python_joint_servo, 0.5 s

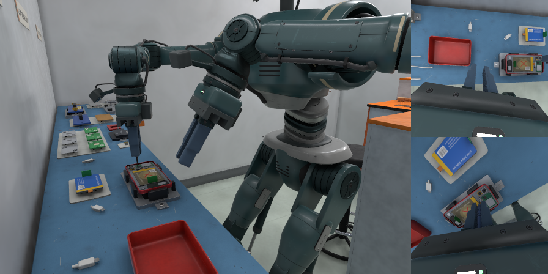R joints 89 13 -92 84 -91 89 -86, 472 -4 81, -1 -1 -100, -39 -92 1, 9. L joints 83 69 -80 131 -113 75 53, 437 233 135, 49 -11 -87, -20 -98 1, 16. Torso joints 381. Base. Camera 592 629 290, -42 -86 -28, -90 44 -2
right.servo_j([1.549, 0.226, -1.597, 1.461, -1.584, 1.548, -1.507])
right.gripper.move(0.009)
left.servo_j([1.444, 1.201, -1.396, 2.295, -1.975, 1.311, 0.927])
left.gripper.move(0.016)
torso.move(0.381)
base.move(0.000, 0.000, 0.000)

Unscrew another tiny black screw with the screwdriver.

right.servo_j([1.548, 0.228, -1.597, 1.463, -1.585, 1.544, -2.559])
right.gripper.move(0.000)
